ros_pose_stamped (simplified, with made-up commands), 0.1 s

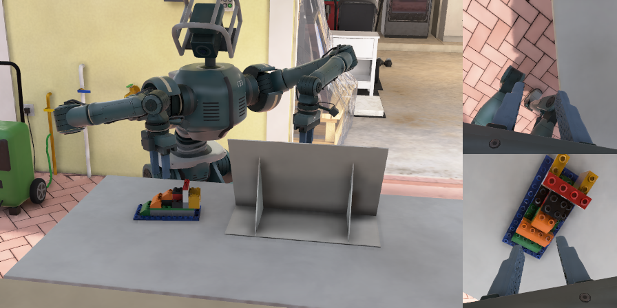R 325 -368 133, 2 2 -100, 99 12 2, 41. L 388 139 129, -1 -1 -100, 41 -91 0, 40. Base. Camera 1723 -1111 737, -77 55 -33, 58 82 1
right_pose: {position: {x: 0.3248, y: -0.3681, z: 0.1328}, orientation: {x: -0.663, y: -0.749, z: -0.015, w: 0.001}}
right_gripper: {position: 0.0408}
left_pose: {position: {x: 0.3882, y: 0.1385, z: 0.1288}, orientation: {x: 0.978, y: 0.207, z: -0.004, w: 0.002}}
left_gripper: {position: 0.0395}
base: {forward: 0.0000, left: 0.0000, turn_left: 0.000}

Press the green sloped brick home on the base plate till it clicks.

right_pose: {position: {x: 0.3159, y: -0.3809, z: 0.1287}, orientation: {x: -0.719, y: -0.694, z: -0.020, w: 0.003}}
